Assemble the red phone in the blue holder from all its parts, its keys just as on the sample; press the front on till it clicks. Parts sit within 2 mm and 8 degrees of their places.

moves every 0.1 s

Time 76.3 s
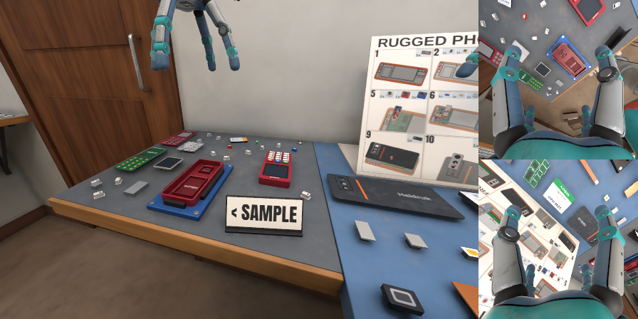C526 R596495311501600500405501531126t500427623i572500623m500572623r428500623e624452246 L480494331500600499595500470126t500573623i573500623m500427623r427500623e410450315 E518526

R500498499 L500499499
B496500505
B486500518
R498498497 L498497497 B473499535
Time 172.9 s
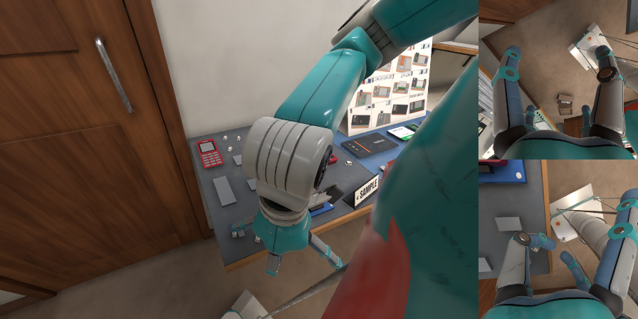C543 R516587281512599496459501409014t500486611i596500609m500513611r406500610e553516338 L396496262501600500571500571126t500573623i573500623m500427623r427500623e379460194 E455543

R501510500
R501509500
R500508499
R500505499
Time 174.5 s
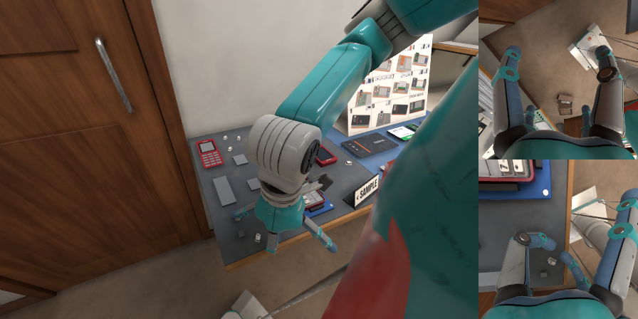C543 R518591290512599495459501409014t500486611i596500609m500513611r404500609e558512341 L396496262501600500571500571126t500573623i573500623m500427623r427500623e379460194 E455543

R498490501500504500500r498500498
R495490503501508501500r499500499
R487492507501520502500
R479495512502534503500
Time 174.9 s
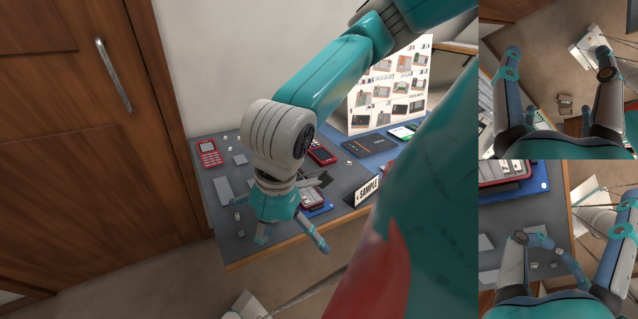C543 R513587293509599494439501421020t500483611i596500609m500516611r404500609e559510341 L396496262501600500571500571126t500573623i573500623m500427623r427500623e379460194 E455543

R473498516504544504500
R470499517505548503500
R471499516505546502500e495512494
R476499513504540502500
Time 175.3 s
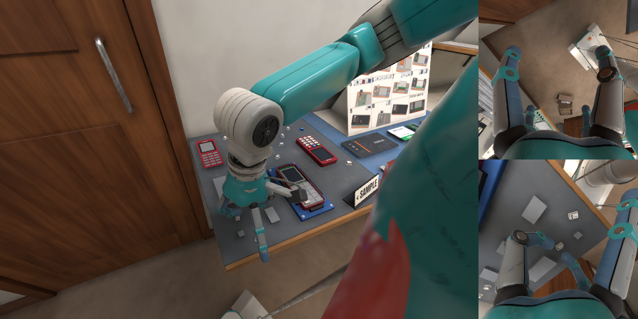C543 R500587300502600498402501478020t500483611i596500609m500516611r404500609e559515339 L396496262501600500571500571126t500573623i573500623m500427623r427500623e379460194 E455543

R484500509503526502500
R492502504502513501500
R498501501501505500500
hold
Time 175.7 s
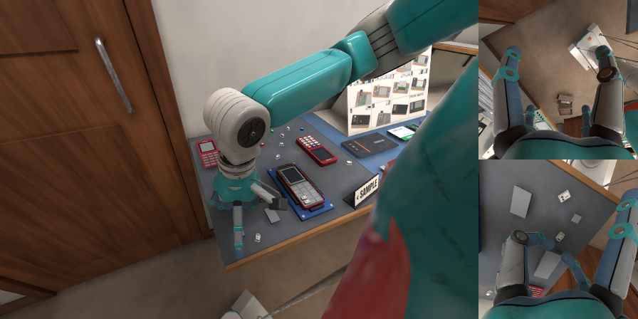C543 R497588302500600500400501497020t500483611i596500609m500516611r404500609e558518337 L396496262501600500571500571126t500573623i573500623m500427623r427500623e379460194 E455543

R500499499
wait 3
R501504498t500501500m500499500r500500499
R501509496i499500501r501500500
R501511497i501500500r499500499
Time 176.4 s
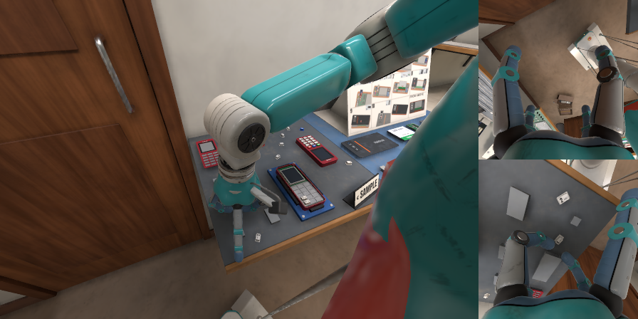C543 R497590301500600500400500497019t500484611i596500609m500516611r406500611e558519336 L396496262501600500571500571126t500573623i573500623m500427623r427500623e379460194 E455543

R501510498i499500501r498500498
R501507499t500503500i500500499m500497500r496500497
R500503499t500501500m500499500r497500498
R500501499i501500499r498500498
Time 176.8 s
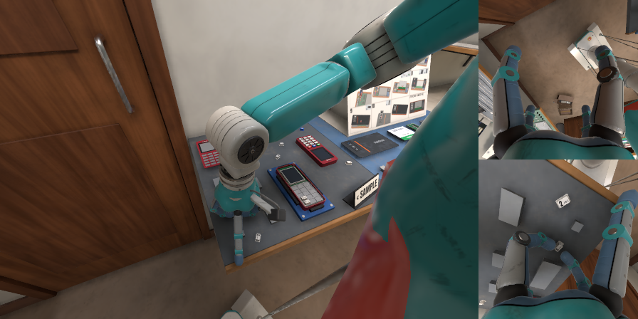C543 R497594301500600500400500497015t500486611i594500611m500514611r405500610e557521335 L396496262501600500571500571126t500573623i573500623m500427623r427500623e379460194 E455543

Rt500501500m500499500r499500499
hold
Rt500501500
Ri502500498
Rt500505500i503500497m500495500
Rr498500498
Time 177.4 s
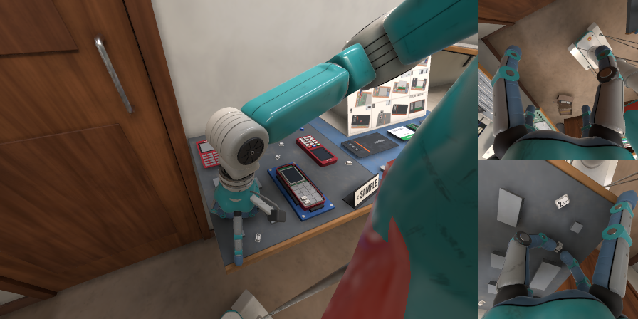C543 R497594301500600500400500497012t500487611i593500611m500513611r406500611e557521335 L396496262501600500571500571126t500573623i573500623m500427623r427500623e379460194 E455543

Rt500505500i503500497m500495500
Rt500505500m500495500
Rt500505500m500495500
Rt500505500m500495500
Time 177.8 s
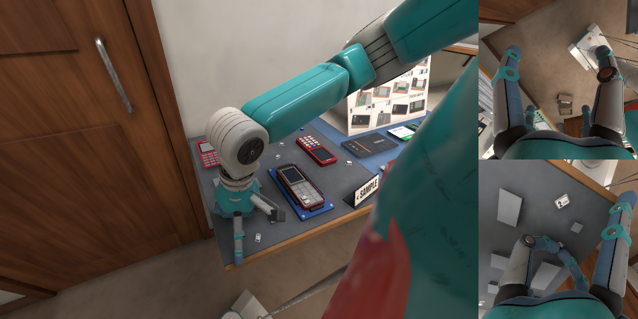C543 R497594301500600500400500497002t500493612i593500611m500508612r406500611e557521335 L396496262501600500571500571126t500573623i573500623m500427623r427500623e379460194 E455543

Rt500501499i503500498m500498498
Ri502500498r498500499
hold
Rr499500499
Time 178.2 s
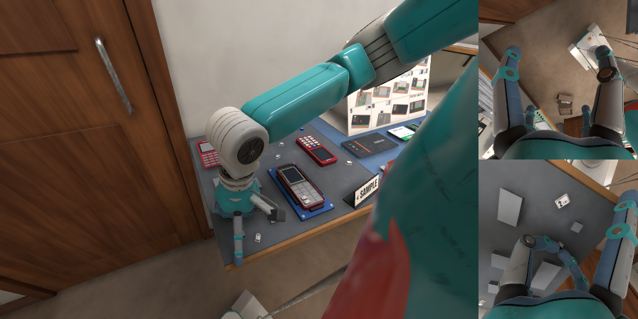C543 R497594301500600500400500497002t500493612i594500610m500508612r406500610e557521335 L396496262501600500571500571126t500573623i573500623m500427623r427500623e379460194 E455543

Ri499500501r501500500
R501498500
R501495500
R500490500
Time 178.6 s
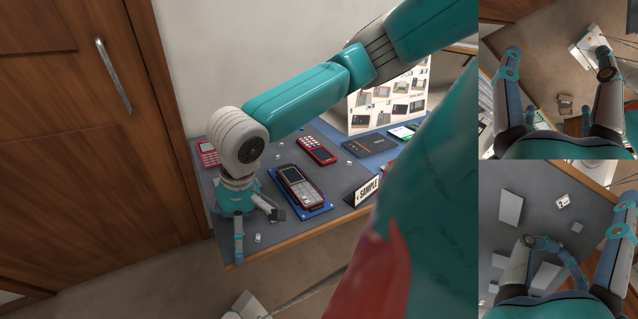C543 R497593301500600500400501497002t500493612i594500611m500508612r407500611e558521335 L396496262501600500571500571126t500573623i573500623m500427623r427500623e379460194 E455543

R500482499500499500500
R502476500500497500500
R507479502500491501500
R513486504500482501500
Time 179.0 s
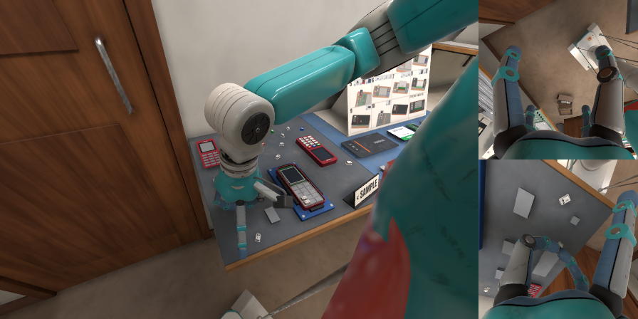C543 R498586301500600500400500493002t500493612i593500611m500508612r407500610e559516338 L396496262501600500571500571126t500573623i573500623m500427623r427500623e379460194 E455543

R522493506499470502500
R528498508498460502500
R531499509497455502500
R533499510496453502500
